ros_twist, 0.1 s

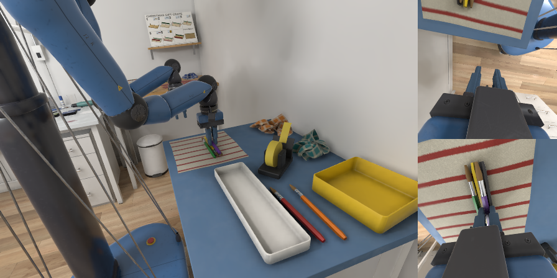R 441 63 28, 0 0 -100, 100 4 0, 12. L 350 290 82, 0 -17 -98, -100 -4 1, 29. Base. Camera 275 -688 397, 18 89 -42, 97 -24 -10

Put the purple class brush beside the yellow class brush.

right_twist: {linear: {x: 0.000, y: 0.000, z: -0.003}, angular: {x: 0.00, y: 0.00, z: 0.00}}
right_gripper: {position: 0.027}
left_twist: {linear: {x: 0.000, y: 0.000, z: 0.000}, angular: {x: 0.00, y: 0.00, z: 0.00}}
left_gripper: {position: 0.029}
cmd_vel: {linear: {x: 0.000, y: 0.000}, angular: {z: 0.00}}
